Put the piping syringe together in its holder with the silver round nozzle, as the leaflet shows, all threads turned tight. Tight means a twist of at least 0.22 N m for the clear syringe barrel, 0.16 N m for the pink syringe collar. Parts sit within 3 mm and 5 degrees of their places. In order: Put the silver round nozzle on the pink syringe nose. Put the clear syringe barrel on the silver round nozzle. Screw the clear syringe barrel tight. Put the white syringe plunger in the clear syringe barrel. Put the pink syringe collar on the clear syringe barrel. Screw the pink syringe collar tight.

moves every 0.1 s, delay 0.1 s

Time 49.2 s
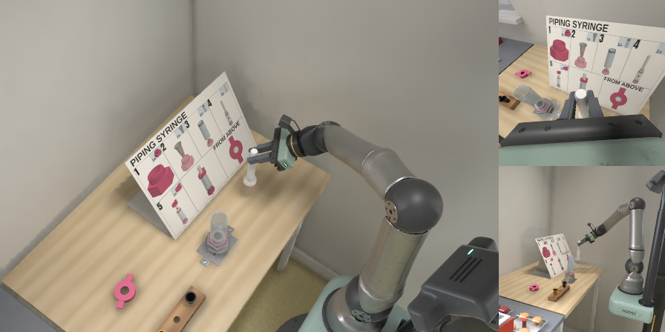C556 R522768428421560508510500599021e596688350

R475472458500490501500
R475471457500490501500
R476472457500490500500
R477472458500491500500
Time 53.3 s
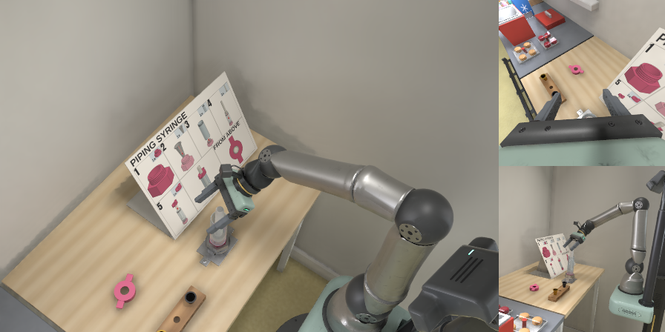C556 R490769381434570471460501592080e592688347

R449501474502493496500
R449501474502493496500
R449502474502493496500e458509498
R450509475502493496500
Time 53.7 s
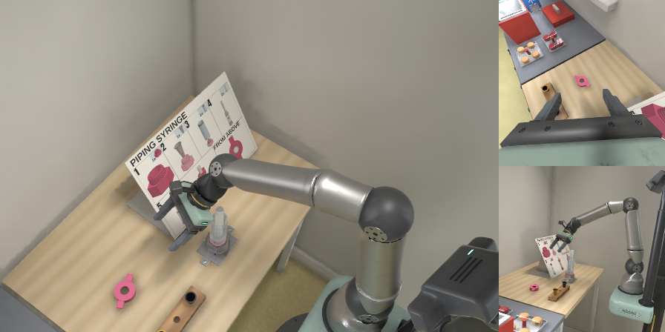C556 R467769369443575467450501587080e574691348

R455519476503493497500
R469536484502494497500
R482549490502495497500
R488556495502496498500
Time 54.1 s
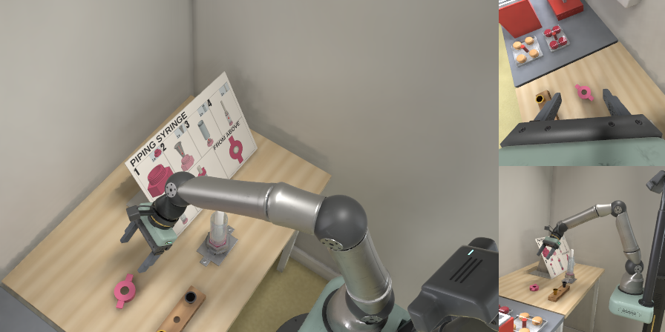C556 R453784360451579464442501581080e555698347

R492555497502496498500
R494549497501496498500
R495540497501497499500
R497528498501498499500
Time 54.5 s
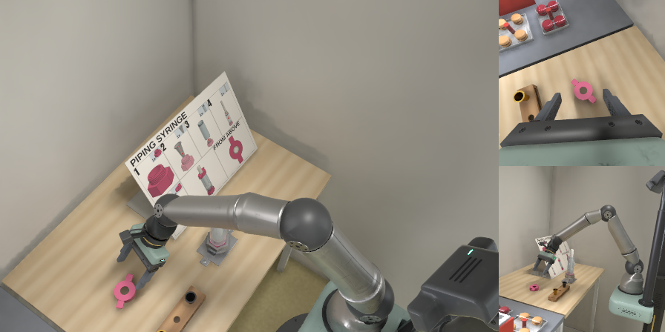C556 R449806359455581463437500578080e543706349

R498518499
R499509500
R500503500
hold
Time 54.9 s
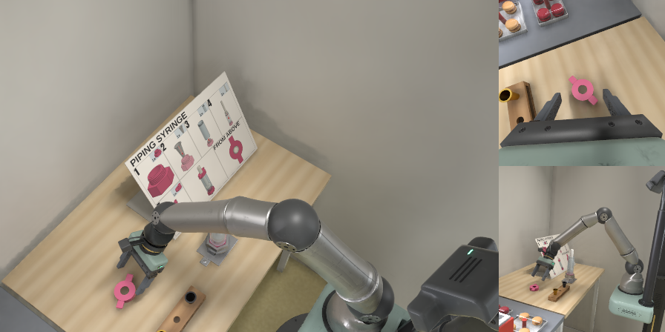C556 R449811358456582463437501577080e540708350

hold
R496509498
R493519495
R491525493
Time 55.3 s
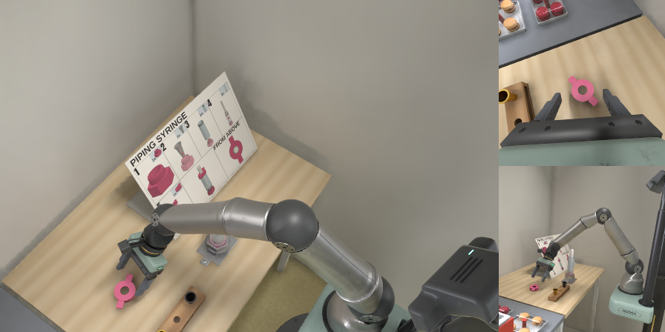C556 R447815357456582463437501577080e537710351

R491525493
R492521494
R494515495
R497508498
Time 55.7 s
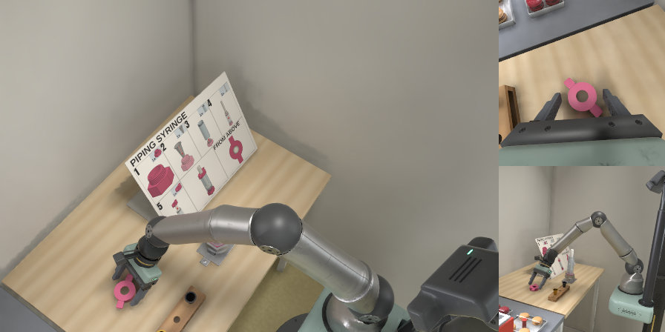C556 R444824354456582463437501577080e532715351

hold
R500500500
hold
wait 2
R500500500500500500469
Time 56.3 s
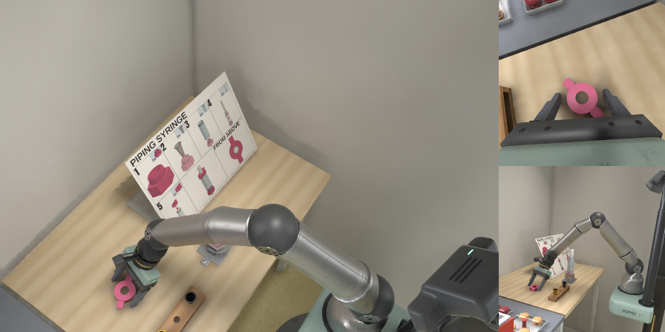C556 R444825354456582463437501577080e531716351

hold
hold
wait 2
R500500499500500500493
R500493500500501500504
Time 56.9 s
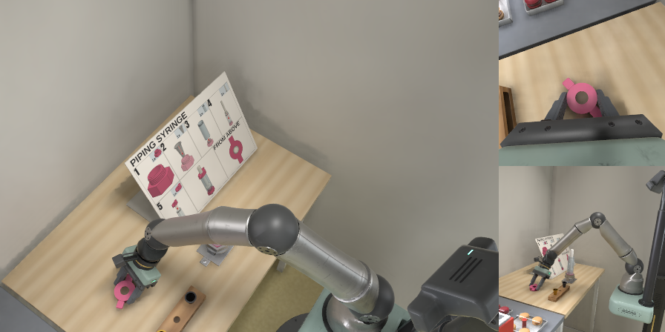C556 R444825354456582463437501577055e531716351

R501482501500503500500
R507471505500506500500
R517462510500508500500
R527458515500508500500e536472490
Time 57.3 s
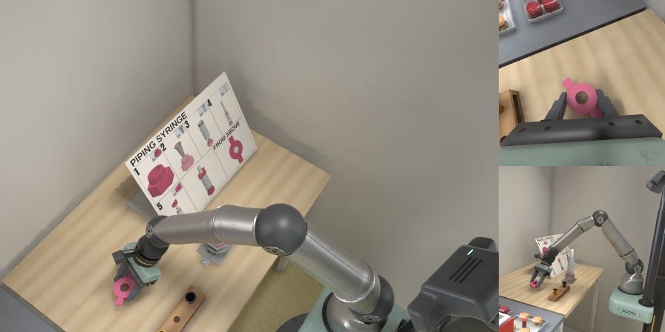C556 R445818355454582466441500581055e536711350

R536461520500507500500
R541465523500507499500
R543465524500506499500
R542466523500506499500
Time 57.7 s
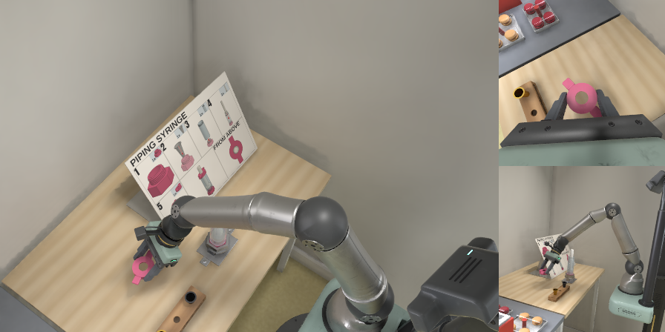C556 R462798366450582472452500588055e559696348

R542466524500506499500
R543466524500506500500
R543465524500507500500
R543465524500507499500
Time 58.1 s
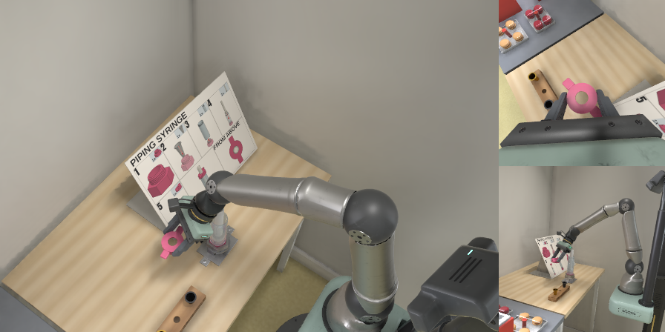C556 R480783377447581477461500592055e581690347

R543466524500506499500
R540469523500506499500
R535474520500506499500
R527486516500506499500
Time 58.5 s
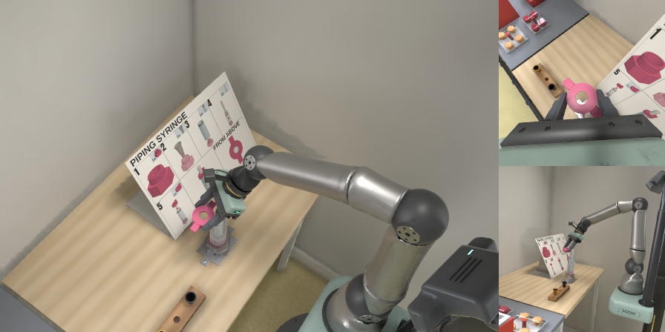C556 R498768387445582482470500595055e599688346

R516501510500505500500
R507508505501504500500
R502505502
hold
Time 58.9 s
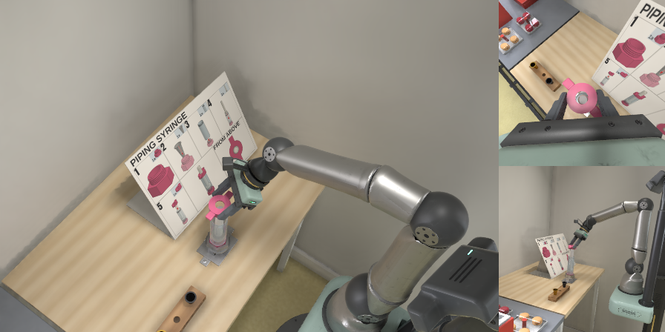C556 R504768391444582487477500597055e603688345

hold
hold
R500503500
R500507500
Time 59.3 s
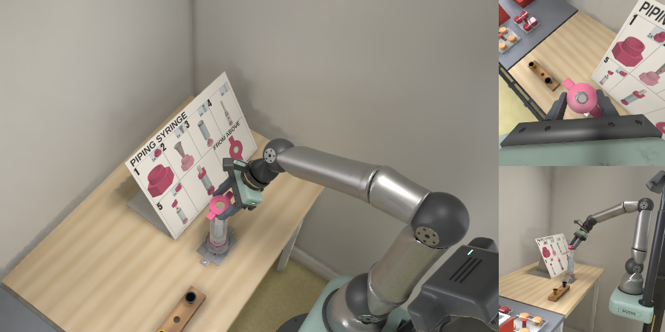C556 R504769391444582487477500597055e602688345

R500511500
R499514500500500499500
R498516500501500495500
R498517500502500491500
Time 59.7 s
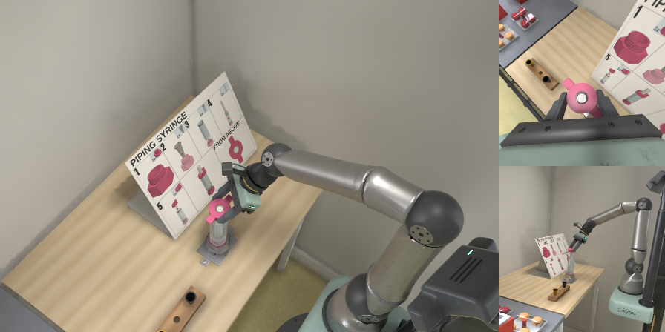C556 R504775391447584487477500597055e598688346

R497516499502500489500
R497513499502500489500
R498509500502500493500
R500507500
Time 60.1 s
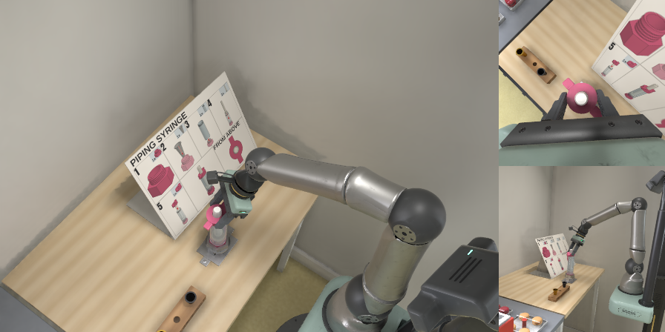C556 R503780391459591490477500597055e592688347

R503504501
R504502501
R504501501499500504500
R503501500498500508500
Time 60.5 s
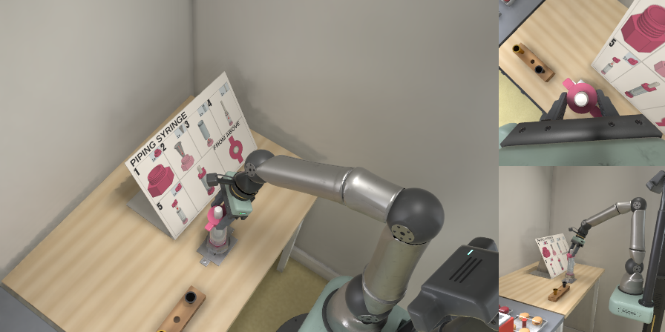C556 R504782391458590490477500597055e592688347

R502501500498500510500
R501502500498500510500
R500502501498500507500
R499501501499500504500
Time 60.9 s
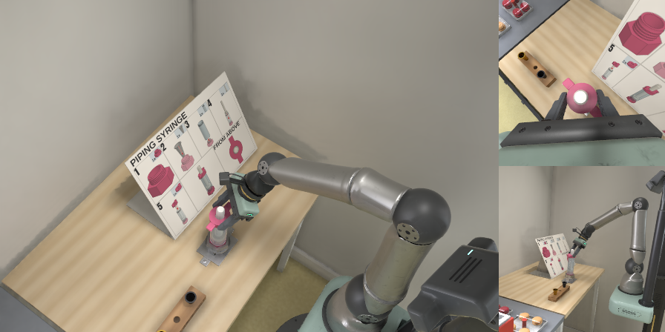C556 R505783392446583487477500597055e594688347

R499501499
R499501499
hold
R500501500
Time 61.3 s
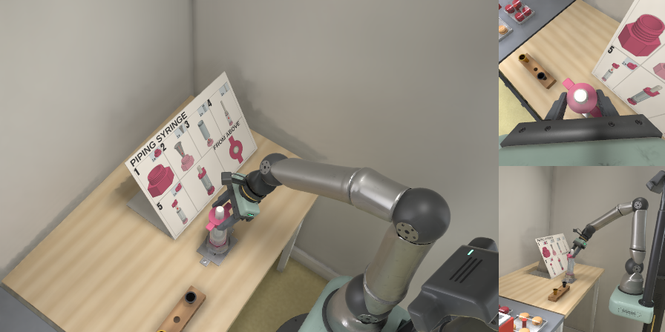C556 R504783391445582487477500597055e594688347

hold
hold
R500501500500500500540
R500501500500500500540
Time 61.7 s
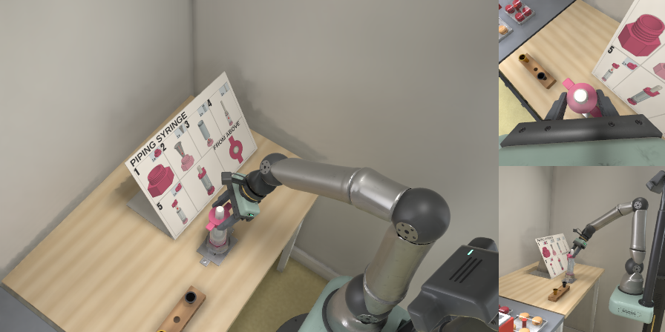C556 R504783391445582487477500597075e594688347

R500500500500500500534
hold
hold
hold
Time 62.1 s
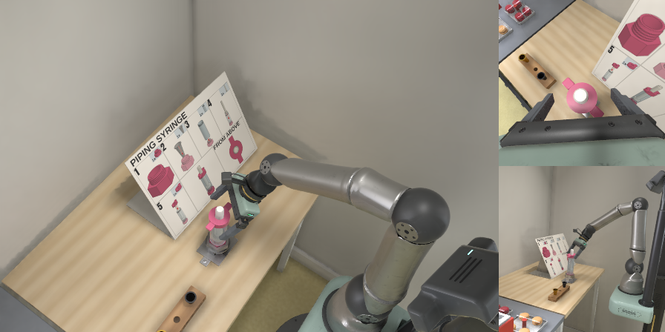C556 R504783391445582487477500597109e594688347

R500500500500499498500
R500501500501498494500
R500502499503496488500
R501502499504494483500
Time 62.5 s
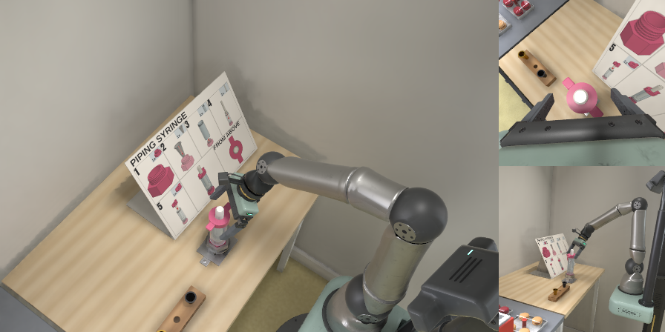C556 R504783391453588487473500596109e592688347

R502502500506492480500
R502502501507489478500
R502501500508482479500
R501501501509474482500
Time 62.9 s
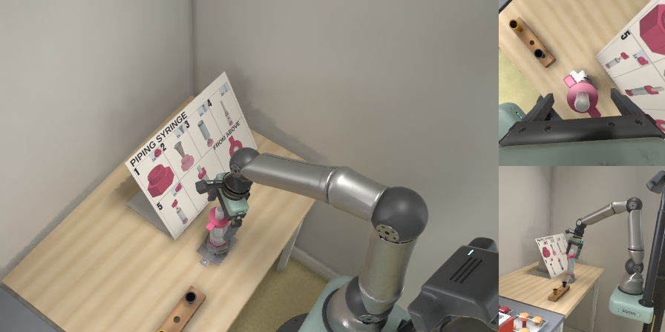C556 R505784391485599492455500589109e582689348

R501500501509465487500
R501500501506457492500
R501500500503453497500
R500500500501452499500
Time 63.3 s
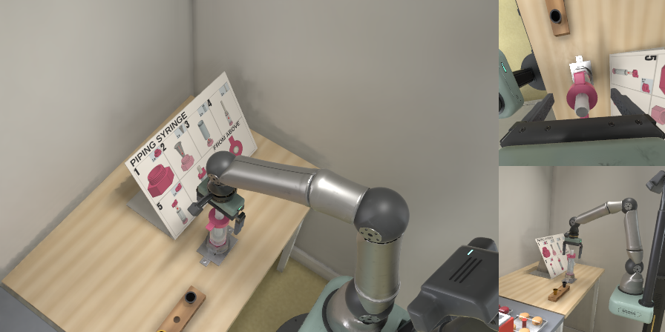C556 R506784392500600499411500546109e577690348

R500500500501451500500
R500500500500450500500
R500500500500451500500
R500501500500451500500
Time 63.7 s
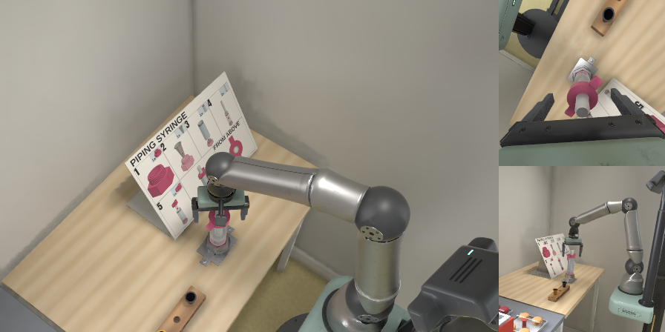C556 R506784392500600500402500481109e577690349

R500500500500450500500
R500500500500450500500
R500500500500451500500
R500500500500451500500
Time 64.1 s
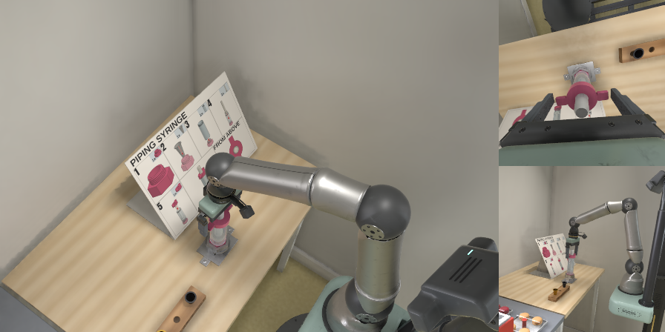C556 R506784392500600500451500413109e578690350

R500500500500450500500
R500500500500450500500
R500500500500451500500
R500500500500451499500
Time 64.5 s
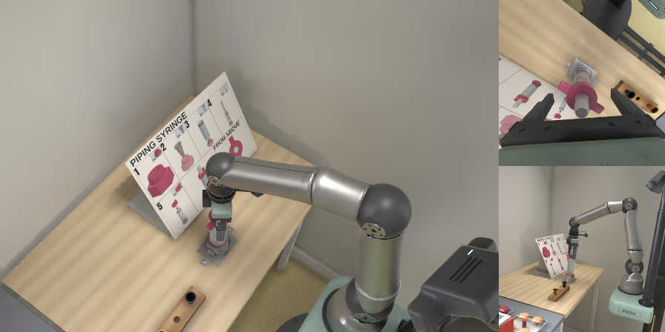C556 R506784392500600500526500403109e578690350

R500500500500451499500
R500500500500453500500
R500500500500459500500
R500500500500466500500
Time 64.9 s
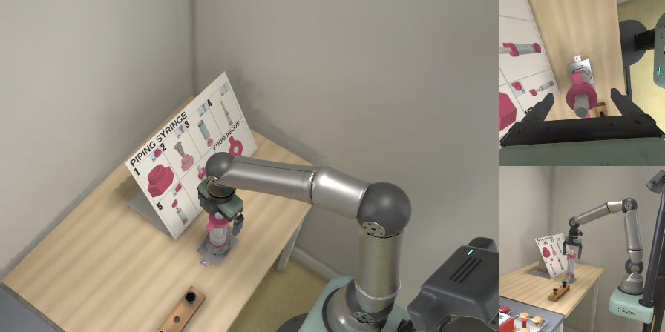C556 R506784392500600500582500443109e578690351

R500500501500475500500
R500500500500485500500
R500500500500492500500
hold
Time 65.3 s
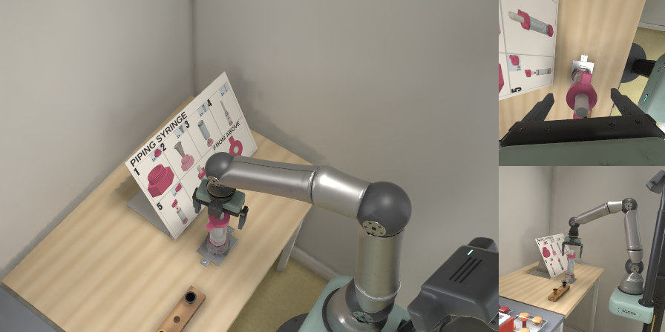C556 R506784392500600500594500467109e578690351

hold
hold
R500500500500500500460
R500500500500500500460
R500500500500500500460
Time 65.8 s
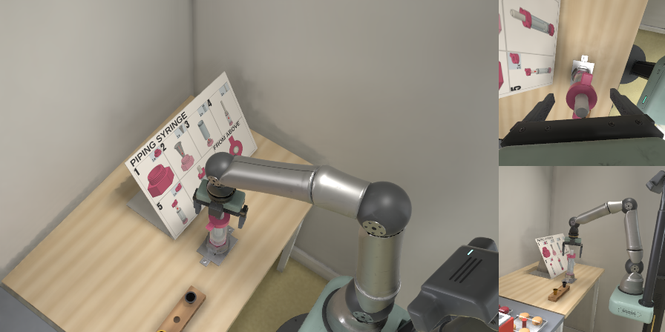C556 R506784392500600500595500468076e578690351

R500500500500500500481
hold
hold
R500500500500512500495
R500500500500534500500
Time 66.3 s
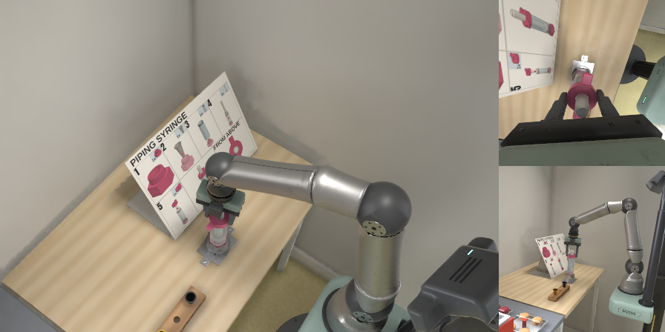C556 R506784392500600500594500466055e578690351

R500500500500549500500
R500500500500553500500e497500495
R500500500500553500500
R500500500501553500500
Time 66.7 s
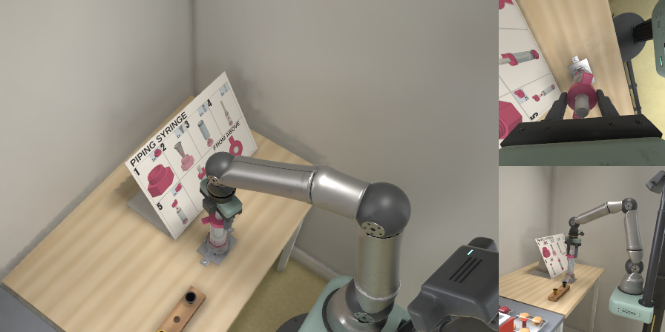C556 R506784392500600500547500412055e578690350

R500500501500553500500
R500500500500553500500
R500500500501553500500
R500500500501553500500
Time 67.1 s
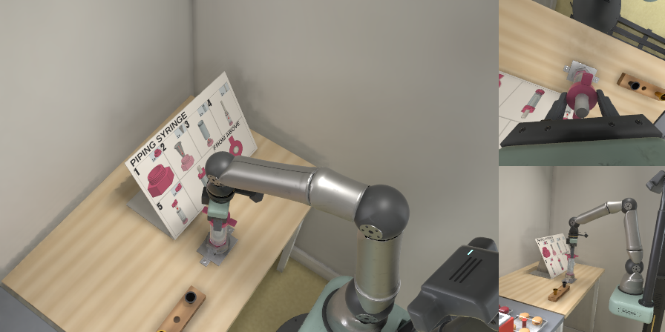C556 R506784392500600499467500406055e577690349

R500500501500554500500
R500500501500554500500
R500500500501553499500
R500500500501553499500
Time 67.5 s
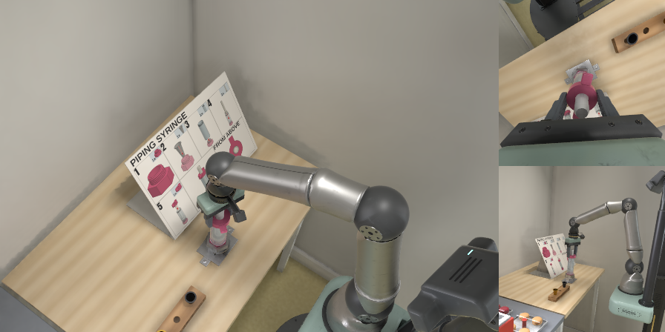C556 R506784392500600499408499460055e577690349

R501500501501553500500
R501500501500553500500
R500500500500553499500
R500500499500554499500
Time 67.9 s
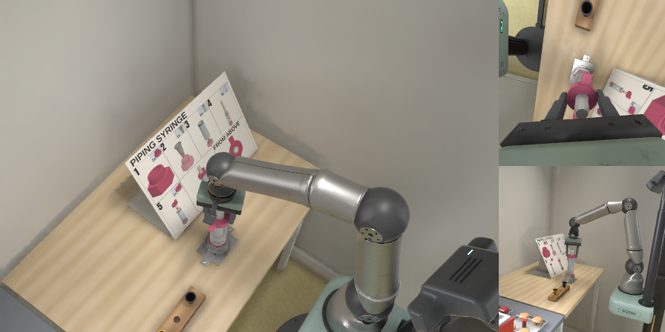C556 R506784392500600500408500540055e576690348

R500500499500554500500
R501500500500553500500
R500500500500553500500
R500500500500553500500
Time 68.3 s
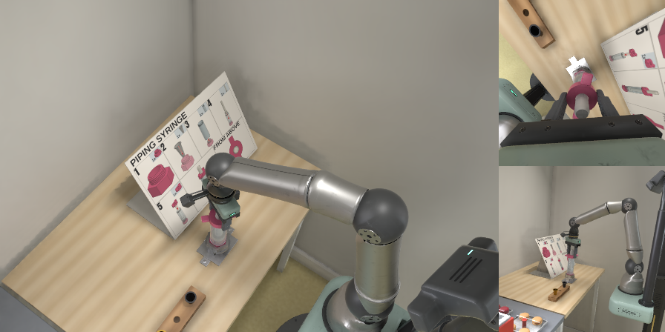C556 R506785392500600500468500595055e576690347

R500500500500541500500
R500500500500519500500
hold
hold
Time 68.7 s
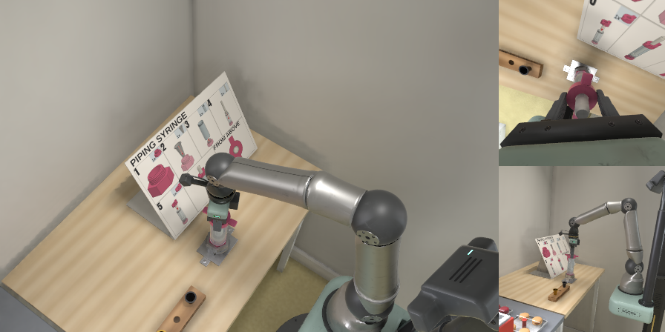C556 R506785392500600500514500599055e576691347

R500500500500500500540
R500500500500500500540
R500500500500500500537
hold
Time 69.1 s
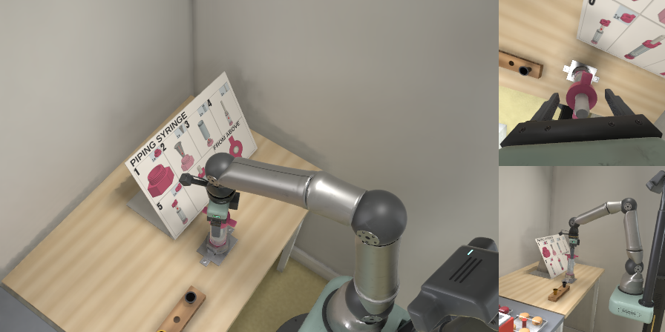C556 R506785392500600500515500599095e576691347

hold
hold
R500500500500496500500
R500500500500478500500
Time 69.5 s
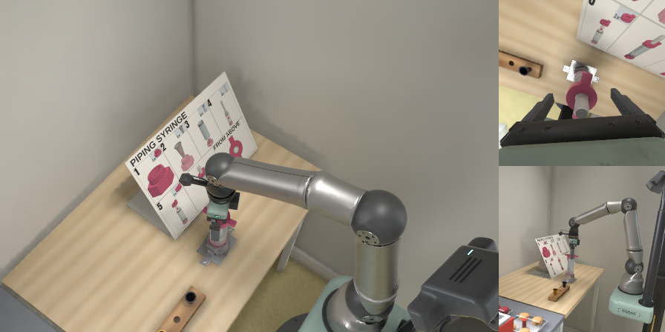C556 R506785392500600500514500599109e576691347

R500500500500460500500
R500500500500451500500
R500500500499450500500
R500500500499450500500
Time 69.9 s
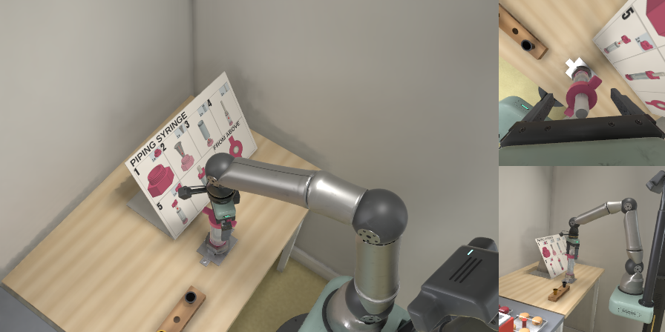C556 R506785392500600500454500589109e576691348

R500500500500449500500
R500500500500449500500
R500500500500450500500
R500500500500450500500
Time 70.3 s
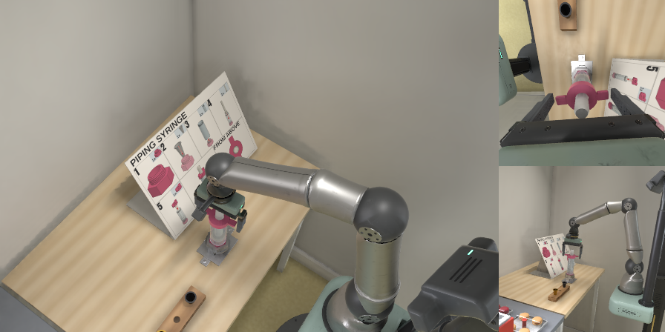C556 R506785392500600500408500540109e577690348

R500500500500450500500
R500500500500450500500
R500500500500450500500
R500500500500450500500
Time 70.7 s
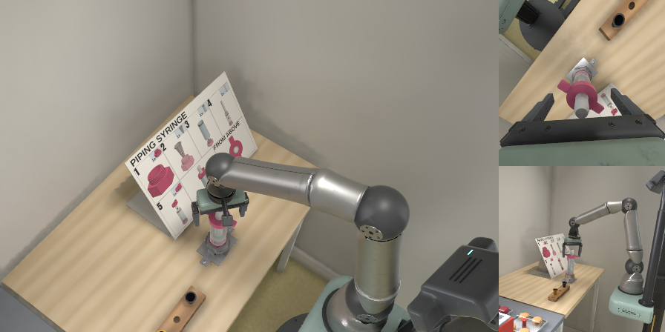C556 R506785392500600500411500455109e577690349

R500500500500449500500
R501500500500449500500
R500500500500450499500
R500500500500450499500
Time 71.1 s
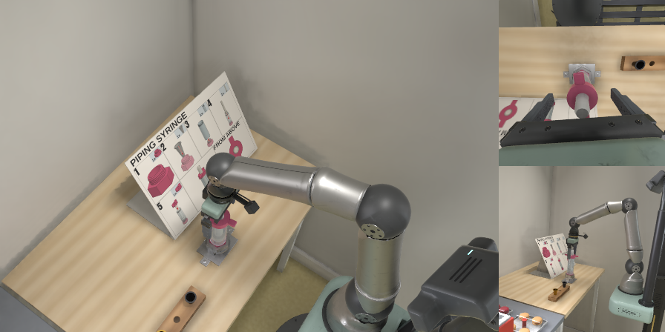C556 R506785392500600500469500405109e578690350

R500500500500450500500
R500500500500450500500
R500500500500450500500
R500500500500449500500
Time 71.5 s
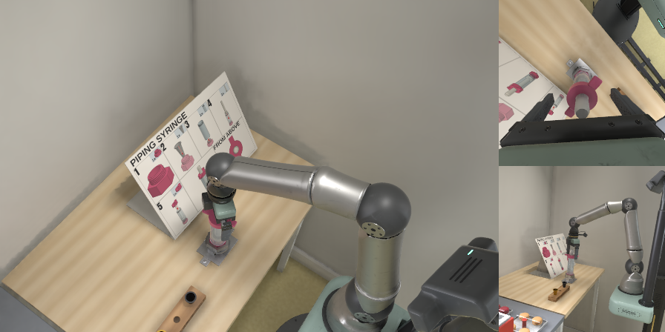C556 R506785392500600500545500411109e578690351

R500500500500449500500
R500500500500450500500
R500500500500450500500e499500498
R500500500500450500500
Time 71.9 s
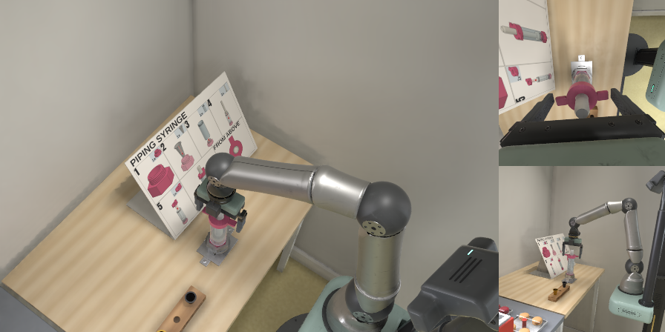C556 R506785392500600500595500468109e578690351

R499500500500450500500
R500500501500450500500
R500500500500453500500
R500500500500471500500
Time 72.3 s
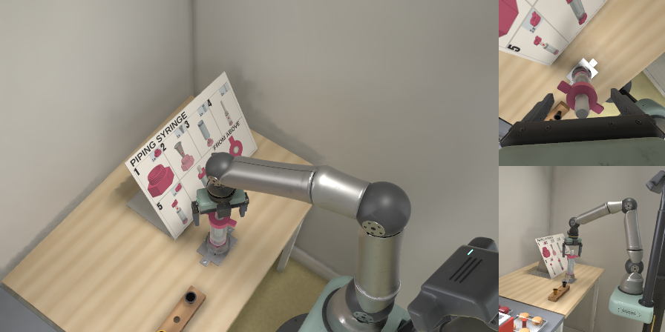C556 R506785392500600500590500543109e578690351

R500500500500490500500
hold
hold
R500500500500501500460
